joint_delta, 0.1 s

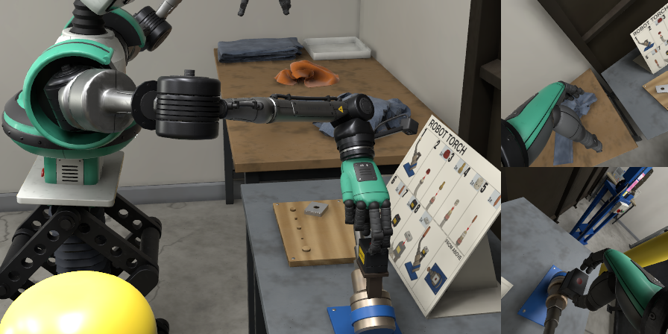R joints 111 53 -116 90 68 -97 124, 535 -388 204, 1 -1 -100, 4 -100 1, 51, tips 14 12 124, 23 78 126, 6 78 126, -10 43 56, -22 41 51. L joints 66 74 -13 107 79 -105 20, 433 401 463, 0 0 -100, -100 0 0, 96, tips 15 12 123, 21 -106 124, 4 -106 125, -13 -107 122, -28 -104 102. Torso joints 268. Base. Camera 243 -1446 777, 7 92 -38, 100 -9 -2

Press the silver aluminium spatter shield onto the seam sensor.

R529525515591503460515517t501493500i500510500m500509500r500498505l500498505 L499501501501501501500500 B500500500
